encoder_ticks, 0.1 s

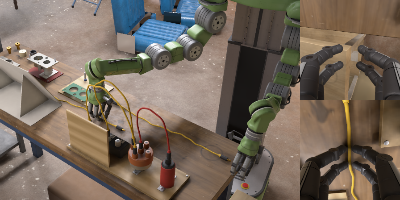R joints 32 43 37 23 48 -130 31, 586 -505 15, 0 2 -100, 96 -27 -1, 10, tips 18 -14 146, 18 12 147, -18 12 147, -18 -12 147. L joints -1 16 58 43 46 -122 36, 671 164 56, 33 -8 -94, -93 13 -34, 26, tips 18 21 147, 18 -21 147, -18 -21 146, -18 21 146. Torso joints 589. Base. Camera 1788 330 1192, -72 -35 -60, -45 89 1
2409,2534,2466,2314,2592,571,2399,10,18,-14,146,18,12,147,-18,12,147,-18,-12,147,2032,2232,2712,2541,2571,664,2462,26,18,21,147,18,-21,147,-18,-21,146,-18,21,146,589,0,0,2048

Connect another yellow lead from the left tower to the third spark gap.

2409,2536,2460,2316,2588,577,2395,1,18,-9,146,18,7,147,-18,7,147,-18,-7,147,2031,2233,2711,2540,2570,664,2462,27,18,21,147,18,-22,147,-18,-21,147,-18,21,147,589,0,0,2048
